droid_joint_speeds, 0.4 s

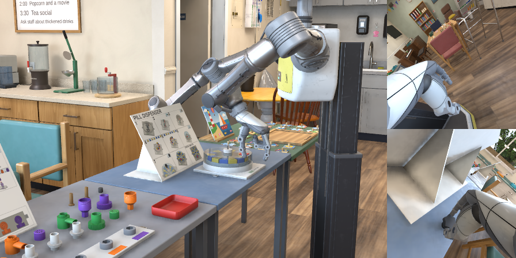R joints 55 55 -101 44 -15 54 65, 648 -410 36, 0 0 -100, 25 97 1, 20, tips 14 25 134, 16 75 136, 7 47 80, -11 43 72. L joints 77 82 -107 119 -85 88 19, 326 398 204, -1 0 -100, 87 -50 -1, 35, tips 13 -15 134, 16 -86 135, 7 -47 80, -11 -43 71. Torso joints 822. Base. Camera 659 1918 600, -8 -98 -20, -100 8 0

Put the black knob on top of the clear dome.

[-0.01, -0.01, 0.00, -0.02, 0.00, 0.01, -0.01, 0.96, 0.000, 0.031, -0.012, 0.007, -0.044, -0.014, 0.000, 0.000, -0.010, 0.000, 0.000, -0.008, 0.00, 0.00, 0.00, 0.00, 0.00, 0.00, 0.00, 0.66, 0.000, 0.000, 0.000, 0.000, 0.000, 0.000, 0.000, 0.000, 0.000, 0.000, 0.000, 0.000, 0.000, 0.000, 0.000, 0.000]
